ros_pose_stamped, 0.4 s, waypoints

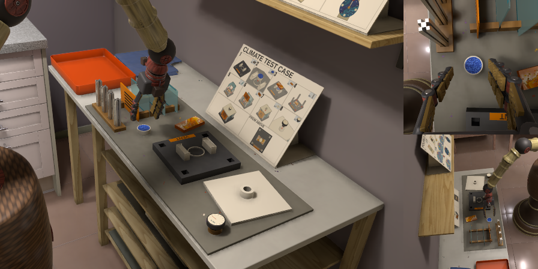R 607 393 94, -4 36 -93, 100 6 -1, 67. Camera 86 -856 836, 44 73 -52, 88 -48 7
pose: {position: {x: 0.6073, y: 0.3928, z: 0.0938}, orientation: {x: -0.674, y: -0.716, z: -0.121, w: 0.139}}
gripper: {position: 0.0675}

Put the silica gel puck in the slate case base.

pose: {position: {x: 0.6158, y: 0.4085, z: 0.0823}, orientation: {x: -0.659, y: -0.733, z: -0.110, w: 0.126}}
